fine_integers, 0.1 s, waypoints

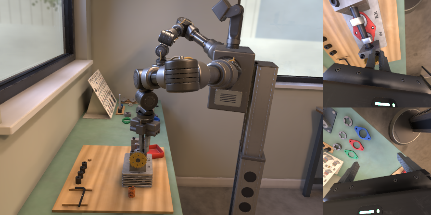R 446 -218 1146, 0 0 -100, -92 39 0, 110. L 352 445 1034, 0 0 -100, -97 23 0, 12. Base. Camera 88 1431 1533, 19 -93 -30, -97 -22 6
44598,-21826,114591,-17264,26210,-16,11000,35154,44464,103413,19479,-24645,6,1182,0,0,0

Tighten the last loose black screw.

44604,-21848,114561,-17258,26219,42,11000,35194,44443,103486,12882,-28650,9,0,0,0,-3
